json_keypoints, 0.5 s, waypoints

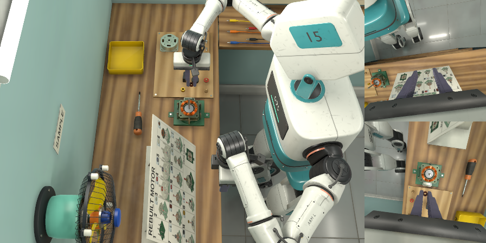R 366 -279 139, -1 -1 -100, 99 -17 0, 14. L 339 177 283, 0 0 -100, 16 99 0, 51. Base. Camera 526 628 1578, -6 -46 -89, -99 14 -1
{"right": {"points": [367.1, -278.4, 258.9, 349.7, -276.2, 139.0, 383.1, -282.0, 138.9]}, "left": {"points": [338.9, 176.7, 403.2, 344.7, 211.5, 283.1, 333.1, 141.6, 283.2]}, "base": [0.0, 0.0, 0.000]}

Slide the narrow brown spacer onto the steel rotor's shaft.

{"right": {"points": [383.9, -224.3, 278.3, 370.4, -222.3, 158.3, 396.2, -226.8, 158.2]}, "left": {"points": [338.9, 176.8, 403.1, 344.7, 211.5, 283.1, 333.1, 141.6, 283.2]}, "base": [-0.1, 0.0, 0.000]}
